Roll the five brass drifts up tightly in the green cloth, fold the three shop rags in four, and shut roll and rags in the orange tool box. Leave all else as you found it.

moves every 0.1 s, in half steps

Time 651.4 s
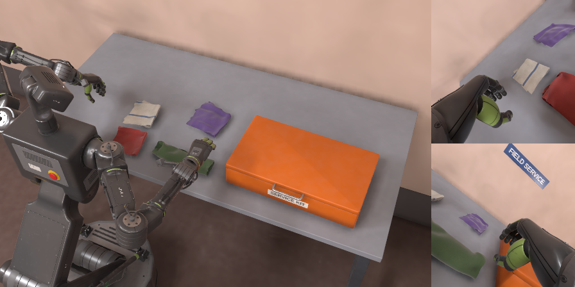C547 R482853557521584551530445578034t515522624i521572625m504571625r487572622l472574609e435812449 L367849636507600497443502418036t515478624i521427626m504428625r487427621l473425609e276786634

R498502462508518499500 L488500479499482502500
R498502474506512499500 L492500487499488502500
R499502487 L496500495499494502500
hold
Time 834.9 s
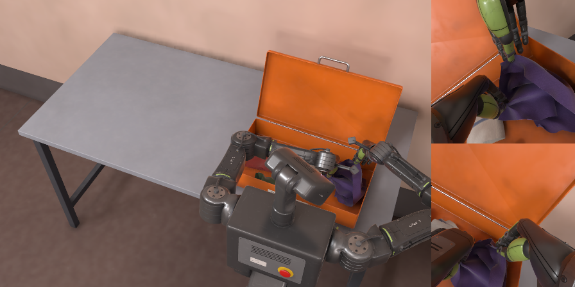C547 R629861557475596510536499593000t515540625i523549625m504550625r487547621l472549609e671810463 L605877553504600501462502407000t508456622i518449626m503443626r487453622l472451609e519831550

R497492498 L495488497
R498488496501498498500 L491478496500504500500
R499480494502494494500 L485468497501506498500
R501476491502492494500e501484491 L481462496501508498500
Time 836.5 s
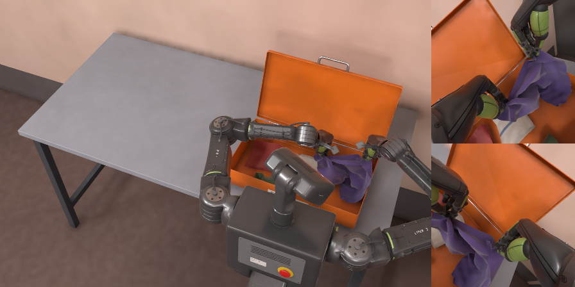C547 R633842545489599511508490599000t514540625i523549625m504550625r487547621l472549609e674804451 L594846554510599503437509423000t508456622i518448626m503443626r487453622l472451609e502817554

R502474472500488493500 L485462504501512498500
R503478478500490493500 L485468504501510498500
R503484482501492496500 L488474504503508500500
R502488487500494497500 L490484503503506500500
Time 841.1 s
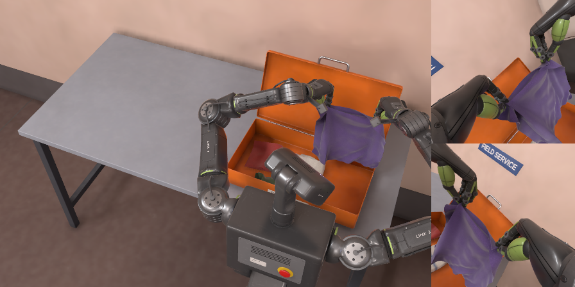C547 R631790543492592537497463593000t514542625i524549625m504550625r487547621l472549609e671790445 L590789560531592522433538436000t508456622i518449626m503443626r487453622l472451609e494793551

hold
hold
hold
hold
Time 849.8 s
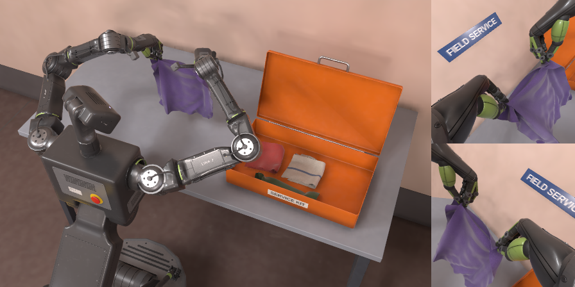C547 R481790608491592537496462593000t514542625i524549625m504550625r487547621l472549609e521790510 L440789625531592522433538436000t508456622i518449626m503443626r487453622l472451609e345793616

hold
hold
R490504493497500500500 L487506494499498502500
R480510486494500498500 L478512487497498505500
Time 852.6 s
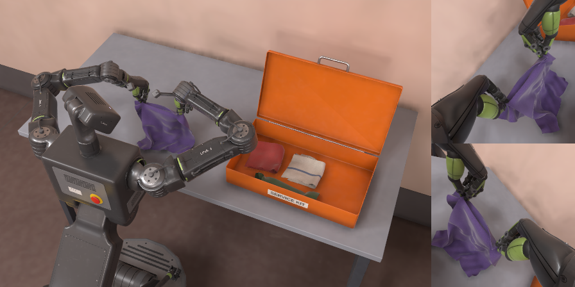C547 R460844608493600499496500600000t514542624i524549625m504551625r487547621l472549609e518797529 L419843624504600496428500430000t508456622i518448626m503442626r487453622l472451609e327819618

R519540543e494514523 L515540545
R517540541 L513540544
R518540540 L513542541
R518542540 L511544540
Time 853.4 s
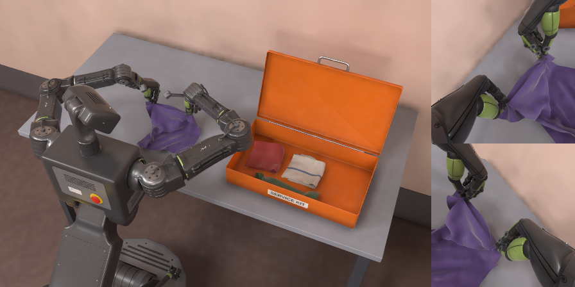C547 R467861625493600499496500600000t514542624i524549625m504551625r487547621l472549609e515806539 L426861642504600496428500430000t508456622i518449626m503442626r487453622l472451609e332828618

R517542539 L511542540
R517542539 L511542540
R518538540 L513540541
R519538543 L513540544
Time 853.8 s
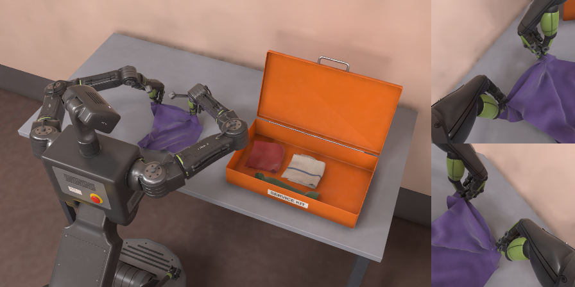C547 R470870634493600499496500600000t514542624i524549625m504551625r487547621l472549609e512811544 L430870650504600496428500430000t508456622i518449626m503442626r487453622l472451609e336831618

R519538543 L515540545
R519538543e478520528 L515538545
R518532544 L515534545e534510500
R519526545 L515528545
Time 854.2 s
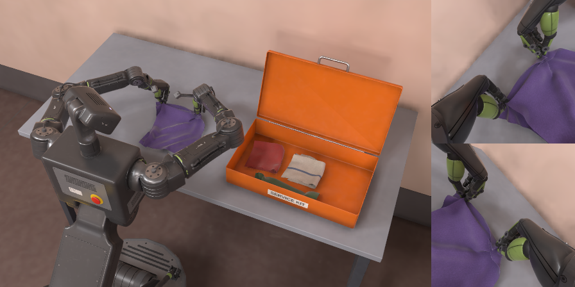C547 R474878644493600499496501600000t514542624i524549625m504551625r487547621l472549609e507815551 L433878660504600495428499430000t508456622i518449626m503442626r487453622l472451609e343834618

R519520543 L513520544
R517520534500500500500 L511522537
R513510526 L508512530
R509506519 L505506521
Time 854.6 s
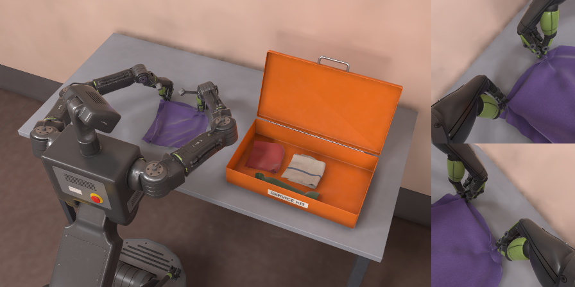C547 R477882651493600499495501600000t514542624i524549625m504551625r487547621l472549609e502819556 L436881668504600496428500430000t508456622i518449626m503442626r487453622l472451609e349835618

R506502509 L500502510
hold
hold
hold
R504502498t503523490i496488495m500495497r500502501l500501500 Lt510481492i501514494m501508496r500498500l499498500
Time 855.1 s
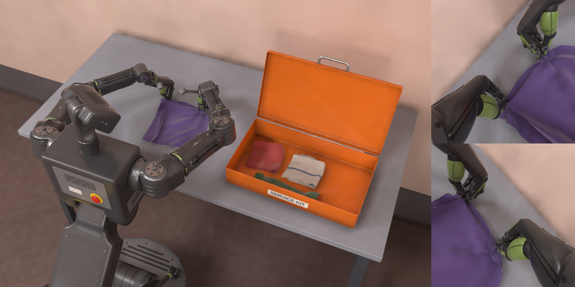C547 R478882653493600500495500600000t514542624i524549625m504551625r487547621l472549609e501820557 L437882670504600496429500430000t508456622i518449626m503442626r487453622l472451609e351835618

R507502500t502507496i497500499m500504499r500509501l499507501 L496502502t508496498i502501499m501500498r499489501l498491501
R507500500t501489500i498513501m500513500r499521502l499518501 Lt508513502i502487500m501492499r499480500l499480501
R507500500t501482500i499514500m500517500r499523501l500519500 L494502501t507520502i502483500m500489499r500484500l501481500
R507500500t502480500i498520499m500515500r500514500 L494500501t506521502i501482499m500489500r502492499l501489499
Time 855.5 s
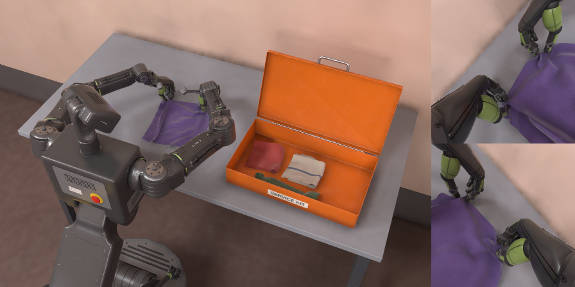C547 R480883654493600499495500600011t515535624i522559626m504562625r487565623l471565610e501820557 L437882670504600496429500430014t514466624i520439626m504436625r486437622l471434610e351835618

R503500500t500488500i499511499m500508500r501505498l501507499 L497500500t501511501i501491500m500495500r501493499l501494499
R503500500t500496500i499505499r501500499 Lt500503500
R503498500i500499500 Li500501500r500496500
R506498499t500501500 L498500499
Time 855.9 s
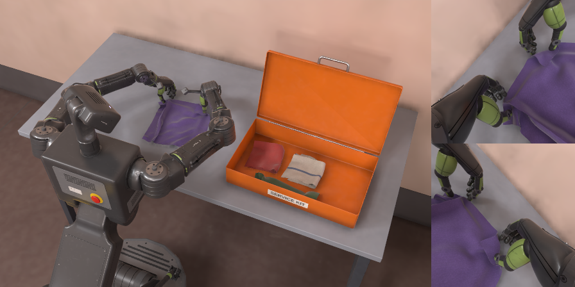C547 R481883654493600499496500600032t515523624i521570625m504570625r488570622l472571609e501821557 L436883671504600496429500430031t515476624i521430625m504430625r488430621l472429609e351835618

R506498499 L497500500
R504500501
R504498501 L497498500
R503498500
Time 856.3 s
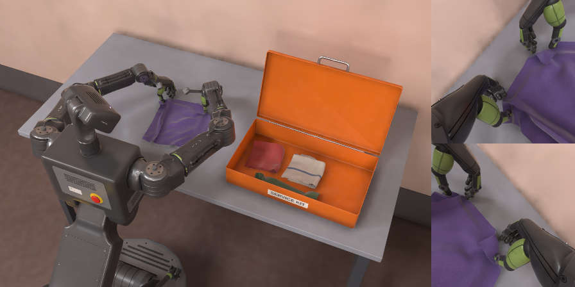C547 R482883655493600499496500600031t515524624i521570625m504570625r488570622l472571609e500821558 L436883671503600496429500430031t515476624i521431625m504430625r488430621l472429609e351835618

R504498498
L498498499
R501498498
hold
hold
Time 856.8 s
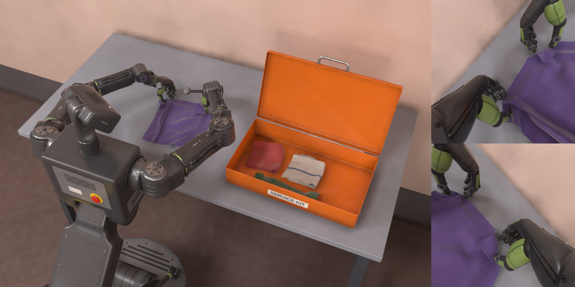C547 R483883655493600499496500600031t515524624i521570625m504570625r488570622l472571609e500822557 L436883671504600496429500430031t515476624i521431625m504430625r488430621l472429609e351835618

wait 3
L500498497
hold
hold
R503486500 L497486500
R509472501 L495472504
R512458501 L491458506
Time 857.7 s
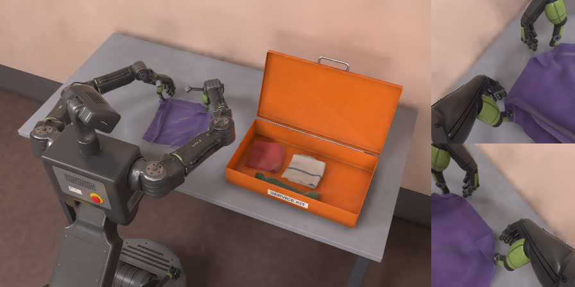C547 R484880655493600499496500600031t515524624i521570625m504570625r488570622l472571609e501821557 L435879672504600496429500430031t515476624i521431625m504430625r488430621l472429609e351834618

R511452498 L487452505
R510452492501506498500 L484452501500494500500
R508456486500512497500 L483454496500488500500
R503458478500514497500 L482458487500486500500e480478503
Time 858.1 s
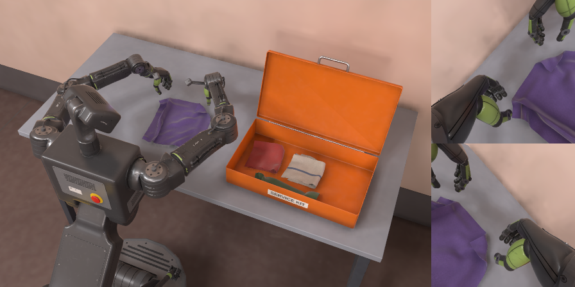C547 R486870654494600500501500600031t515524624i521570625m504570625r488570622l472571609e503816556 L432870672504600496433500426031t515476624i521431625m504430625r488430621l472429609e348830619

R500460473500514497500 L481460479500486500500e478478504
R496460463501516498500e520462475 L476462471500486500500
R491462457500516500500 L475464463500486500500
R487466449498514499500 L472466456500486500500
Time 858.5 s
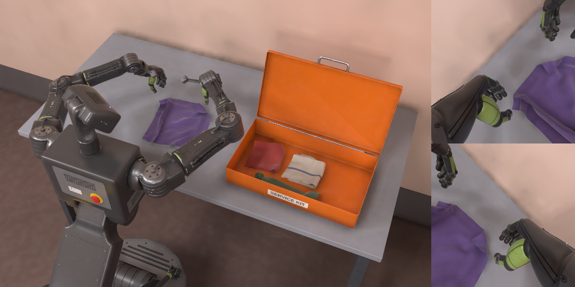C547 R485862646495600501513500599031t515524624i521570625m504570625r488570622l472571609e507808550 L427862666505600497441501419031t515476624i521431625m504430625r488430621l472429609e341826619

R485470445500514497500 L471470450500486500500
R485476445500512497500 L473476452499486502500
R485480448498510499500 L476480454499488502500
R487486459498508499500 L482486463500492500500
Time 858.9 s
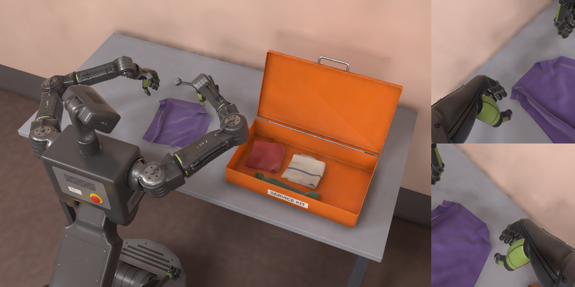C547 R482858636497600501521499598031t515524624i521570625m504570625r488570622l472571609e512803543 L423858657505600498449501414031t515476624i521431625m504430625r488430621l472429609e334825619

R489490470498506499500e505484486 L487492474500496500500
R494494484 L493496485497498500500
R496496495
hold
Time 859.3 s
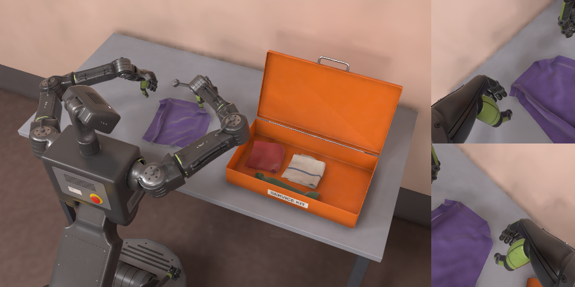C547 R481857632497600501523500597031t515524624i521570625m504570625r488570622l472571609e513801541 L421857653505600497451500413031t515476624i521431625m504430625r488430621l472429609e332824618

hold
R496504495t500493500i500507500m500507500r500507500l501507500 L501504491500498500500t500506500i500494500m500494500r500493500l500493500
R494512491r500508500l501508500 L502512484502494501500t500507500i500493500m500493500r500492500l500492500
R494522488 L504522476502492501500e503508500
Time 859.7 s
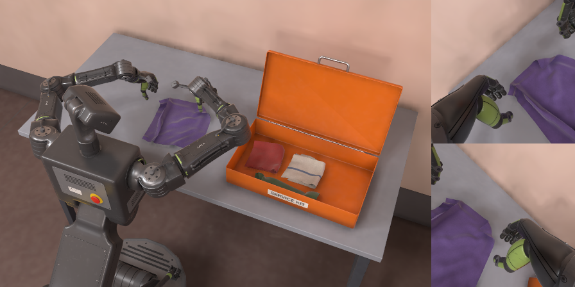C547 R480859631497600501523500597042t515518624i521576625m504576625r488576622l473578609e513801540 L421859651504600498453500412041t515481624i521425625m504425625r488424622l472422609e333825618

R494528488 L505528472501490498500i500497500e503508500
R494532488 L505532472501488498500
R495532487502498501500 L504534473500488500500
R494532488 L507532476500490500500
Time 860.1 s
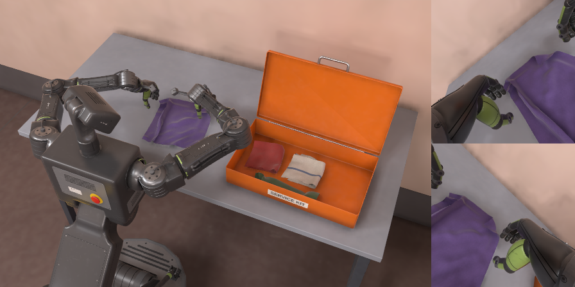C547 R479866629497600501522500597045t515517624i521576625m504577625r488577622l473579609e514805540 L423866646505600499461501408044t515483624i521423625m504423625r488422622l472421609e334828618

R494534488 L505534479502490501500
R494534491 L504536481503488500500
R496536492 L504534483501488498500
R496534495 L505534486500490500500
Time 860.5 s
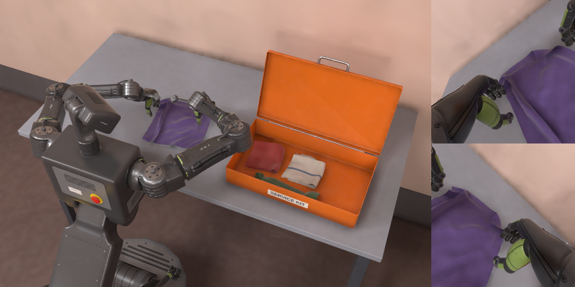C547 R478874627497600501522500597045t515517624i521576625m504577625r488577622l473579609e515809540 L424874642506600500469502405045t515483624i521423625m504423625r488422622l472421609e336832618

R496536495 L504534491500492500500
R496536495e498514506 L503536492
R498536496 L503534492
R497532498 L502532494
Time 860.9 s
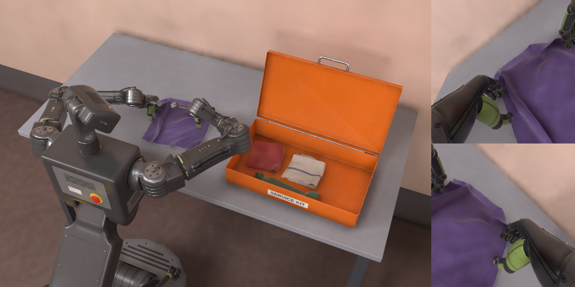C547 R478882627497600501522500597045t515517624i521576625m504577625r488577622l473579609e514812541 L425882641506600500471502404045t515483624i521423625m504423625r488422622l472421609e338837617

R498530496 L502528497
R500520497 L501520498
R498514499 L500512497
hold
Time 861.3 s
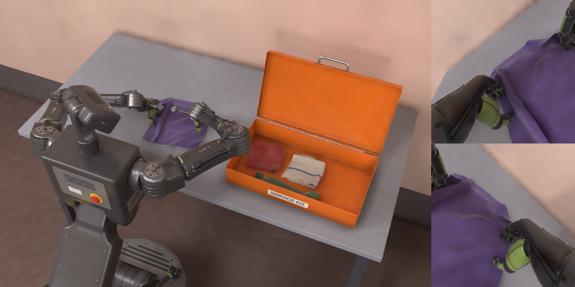C547 R478887627497600501522499597044t515517624i521576625m504576625r488577622l473579609e514815541 L426886641506600500471502404044t515483624i521423625m504424625r488422622l472421609e338839616

hold
L498504499
Rt500500501
Lm500499500
Rm501501501 L496504499
L492504501
L486504502t500501501
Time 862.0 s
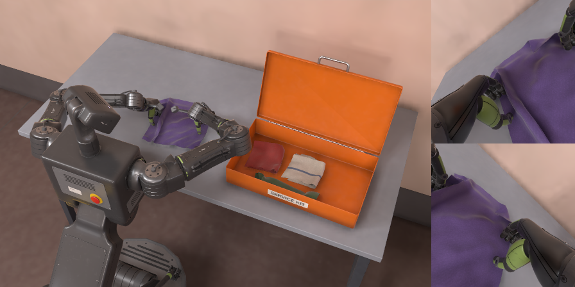C547 R478887627497600501522500597044t515517625i521576625m504577625r488577622l473579609e514815541 L425886641506600500471502404045t515483624i521423625m504423625r488422622l472421609e338839616

R500502497t501499500m500501501 L480504503
L478504504m499500501
L478506504
L478506504t498500500e483494500
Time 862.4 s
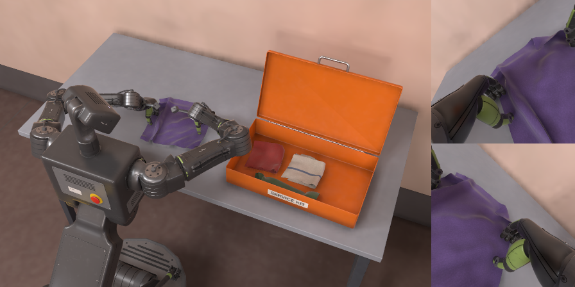C547 R478887627497600501522499597045t515517625i521576625m504577626r488577622l473579609e514815541 L422886642506600500471502404045t516483625i521423625m504423626r488422622l472421609e334839616

L478506504m501500500
Rm499501500 L479506505t497500500
Rt500499499 L483506503
L486506502
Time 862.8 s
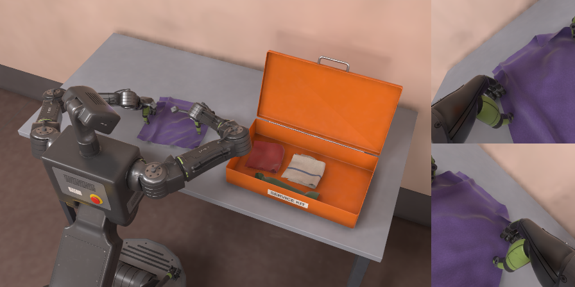C547 R478887627497600501522499597045t515517625i521576625m504577625r488577622l473579609e514816541 L418886643506600500471502404045t516483625i521423625m505423625r488422622l472421609e331838616

L489506502t497501499
hold
Rt500501501 L494506498
Rm500501501 Lm499500500
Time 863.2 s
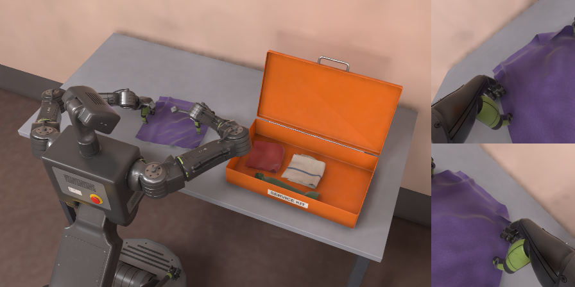C547 R478887627497600502522499598046t515516624i521576625m504577625r488577622l473579609e514816541 L417886643506600500471502404045t514483624i521423625m505423625r488422622l472421609e330838616

hold
Lm499499500
Lt500501501
R500500500 L496502499
R500494500 L497496500t500501501
R501490498t500500499 L498492499
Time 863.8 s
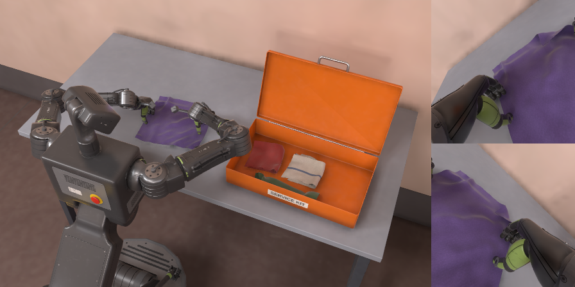C547 R478886627497600501522500597045t515517625i521576625m504577626r488577622l473579609e514815541 L417886643506600500471501404045t514483625i521423625m504423625r488422622l472421609e330837616

R503488500 L500488500
R502490501 L502488501
R502494504m500499499 L505494503t501499499
R504498505500498500500 L507498505
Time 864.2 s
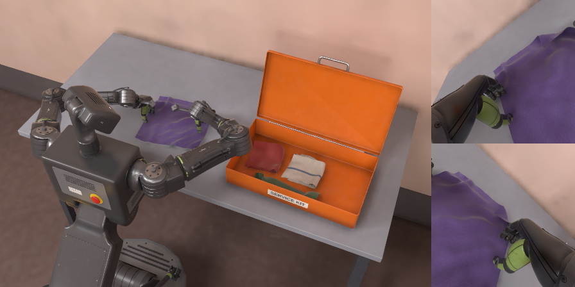C547 R479885627497600501522500597045t515517624i521576625m504577626r488577622l473579609e514815541 L418884644506600500471502404046t514484625i521423625m504423625r488422622l472421609e331837616

R502502504t500500501 L505502503t501499500
R500506500 L502504501
R498508499e497500505 L498508499
R498508499 L498508499
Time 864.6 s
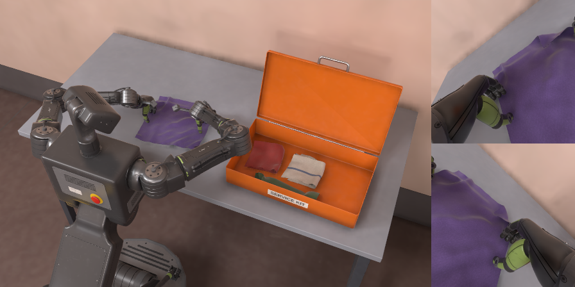C547 R479887628497600501521500598045t515517625i521576625m504576625r488577622l473579609e514815542 L419886645506600500471502404045t515483625i521423625m504423625r488422622l472421609e331838616

hold
L498504499m500501500
Rt500500499
hold
Rt500505500i500495500m500496501r500495500l500496500 Lt500495500i500505500m500505500r500505500l500506500
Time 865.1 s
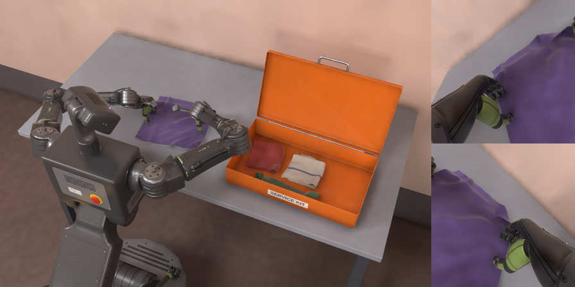C547 R479887628497600501522500598045t515517624i521576625m504576625r488577622l473579609e514815542 L419886645506600500471502404045t515483625i521423625m504423625r488422622l472421609e332838616

R500502497
R500502497i500495500m500496500r500494500l500496500 Lm500505500r500505500l501506500
Rt500504500i500495500m500495500r500494500l500496500 Lt500495500i500505500m500505500r500505500l501505500
Rt500505500i500495500m500495500r500494500l500496500 Lt500495500m500505500r500505500l500505500
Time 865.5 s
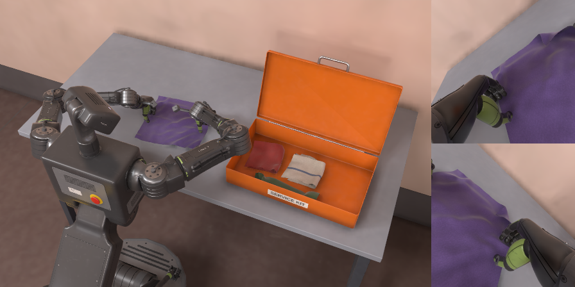C547 R479887628497600501522499598035t515521625i521570625m504572625r488571622l473574609e514815542 L419886645506600500471502404036t515480625i521429625m504429625r488428622l473428609e332838616

Ri500495500m500495500r500494500l500496500 Lt500495500i500504500m500505500r500505500l500505500
Rt500505500i500495500m500495500r500494500l500496500 Lt500494500i500505500m500505500r500505500l500505500
Rt500505500i500495500m500495500r500494500l500495500 Lt500494500m500505500r500505500l500505500
Rt500506500i500495500m500495500r500494500l500495500 Lt500494499i500505500m500505500r500505500l500505500
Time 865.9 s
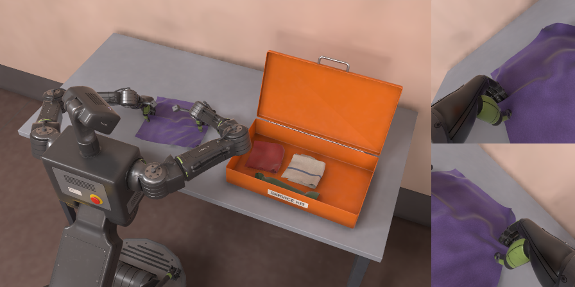C547 R479887628497600501522500598023t515526625i521563626m504564625r488562622l473568609e514815542 L419886645506600500471502404023t515474625i521435625m504436625r488436622l472435609e332838616

Rt500506500i500494500m500495500r500494500l500495500 Lt500494499i500505500m500505500r500505500l500505500
Rt500506500i500494500m500495500r500494500l500495500 Lt500494500i500505500m500505500r500505500l500505500
Rt500506500i500494500m500495500r500494500l500495500 Li500505500m500504500r500505500l500505500
Rt500506500i500494500m500495500r500494500l500495500 Lt500496500i500505500m500504500r500505500l500505500
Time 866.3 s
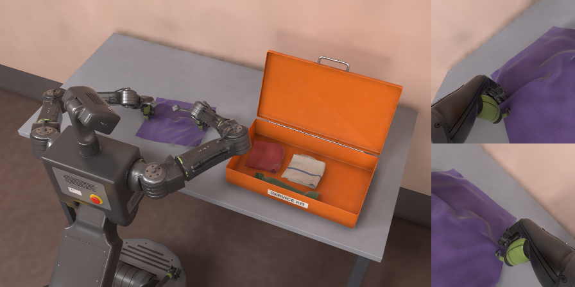C547 R479887628497600501522500598010t515532625i521556626m504558625r488555622l472562609e514815542 L419886645506600500471502404012t515469625i521441625m504442625r488442622l472442609e332838616

Rt500506499i500494499m500495500r500494499l500494500 Lt500494500i500505500m500505500r500505500l500505500
Rt500507499i500493499m500495500r500494499l500494500 Li500505500m500505500r500505500l500505500
Rt500507499i500494499m500494500r500495500l500494500 Lt500494500i500506500m500505500r500505500l500505500
Rt500502500i500494499m500494500l500494500 Lt501493499i500506499m500505500r500505500l501505500
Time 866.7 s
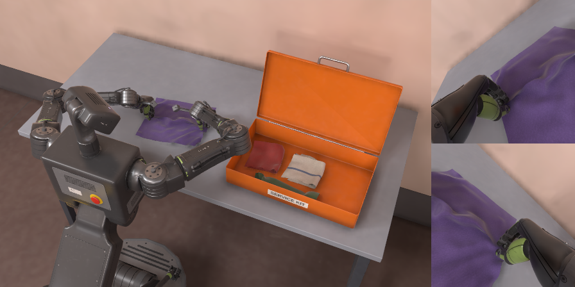C547 R479886628497600501521499598004t515534625i521553626m504554626r487548622l472554610e514815542 L419886645506600500471502404003t515465625i521446626m504447625r488448622l472448609e332838616

Rt500502499i500498499m500493499l500494500 Lt500492499i500507498m500505500r500505500l501504500
Rt500507499i500496499m500497499 Lm500506500r500504500
Rt501517495i499492497m501497498 Lt500492498m501502499
Rt502526492i499489496m501495497 Lt501483494i499509497m501504498
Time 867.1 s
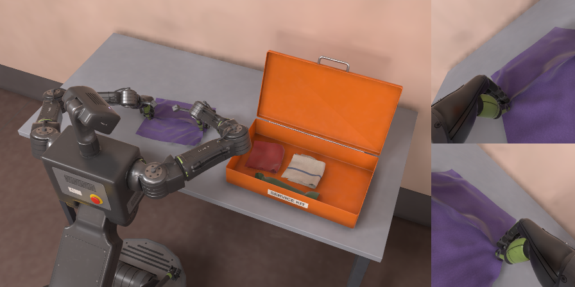C547 R479886628497600501522499598003t515534626i521551626m504552626r487547622l472549610e514815542 L419886645506600500471502404000t515463625i522449626m504450626r488453622l473451609e332838616

Rt502530488i498485494m501493496 Lt502474490i498514495m501506497
Lt502474489m501507496
Li498514494
Lt502473489m501508496
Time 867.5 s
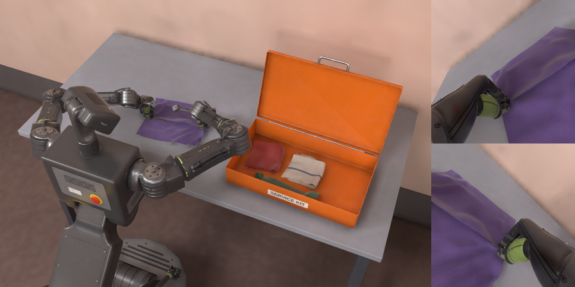C547 R479886628497600502522499598000t511536625i517551625m504551625r487548622l472549610e514815542 L419886645506600500471502404000t516462625i523451625m505449626r488453622l473451609e332838616

Lt502473489
hold
hold
R498508496
L500504497
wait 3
L501506498
R497506498
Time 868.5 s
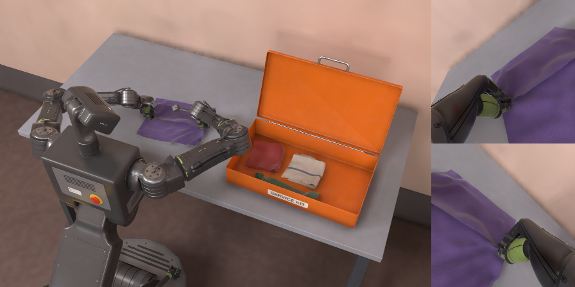C547 R479886628497600502522499598000t511536625i517551625m504551625r487548622l472549610e514815542 L419886645506600500471502404000t517461625i525450626m505449626r488453622l473451609e332838616

hold
L500504497
hold
hold
R498506496
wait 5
R498502496 L500500497
R498496496 L500494497
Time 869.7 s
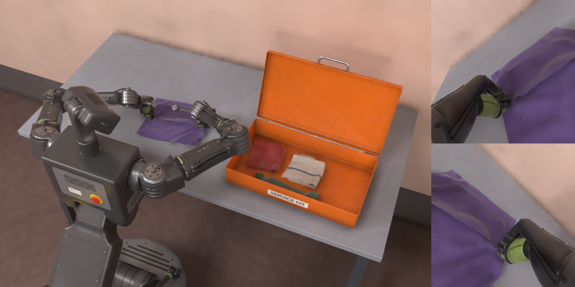C547 R479886628497600501522499598000t511536625i517551625m504551625r487548622l472549610e514815542 L419885645506600500471502404000t517461625i525450626m505449626r488453622l473451609e332838616

R498486496 L500484497
R500476497 L498474499
R500470497 L497470498
R500470497 L498472496
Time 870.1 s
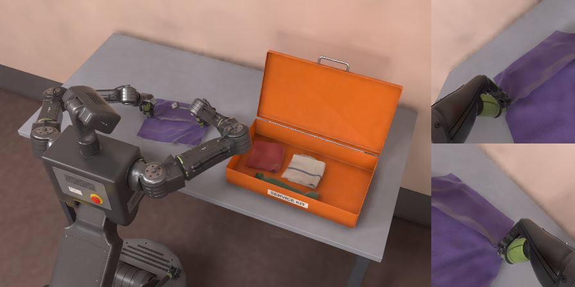C547 R479882628497600501522500598000t511536625i517551625m504551625r487548622l472549610e514813541 L419881645506600500471502404000t516459625i525451625m505450626r488453622l473451609e332836616

R498474499 L498474499
R498478499 L500478500
R498484499 L500484500
R500488500 L500488497
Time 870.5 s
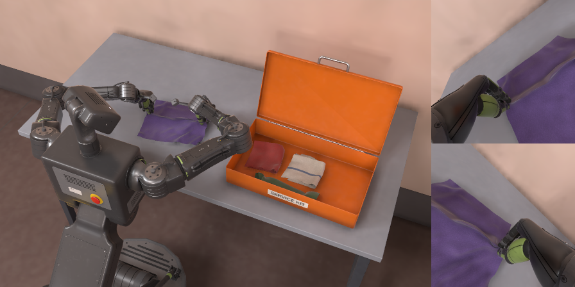C547 R479878628497600501522500598000t511536625i517551625m504551625r487548622l472549610e514811541 L419877645506600500471502404000t516459625i525451625m505450626r488453622l473451609e332834617

Le502492501
hold
hold
R500498497
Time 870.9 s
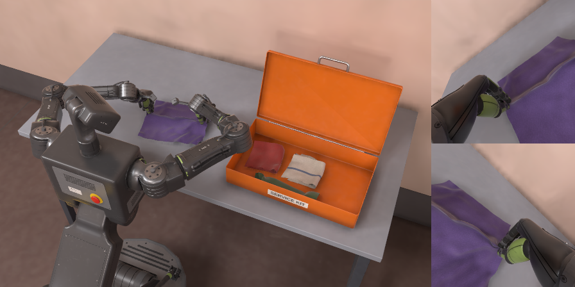C547 R479877628497600501522500598000t511536625i517551625m504551625r487548622l472549610e514811541 L419876645506600500471502404000t516459625i525451625m505450626r488453622l473451609e332833617

hold
hold
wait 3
R500484497 L499484502
R498470499 L499470502
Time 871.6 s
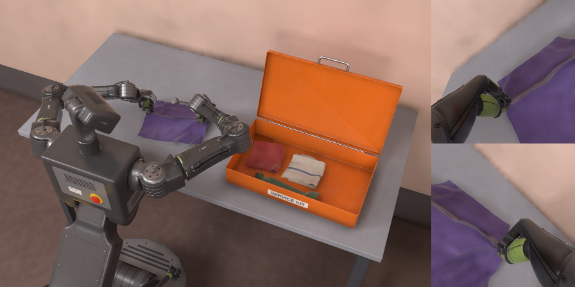C547 R479876628497600501522500598000t511536625i517551625m504551625r487548622l472549610e515810540 L419876645506600500471502404000t516459625i525451625m505450626r488453622l473451609e332833617

R497454498500502500500 L497456500
R495444497e497468498 L496448499
R495440497 L494440501500502500500
R497440498500502500500 L496440499
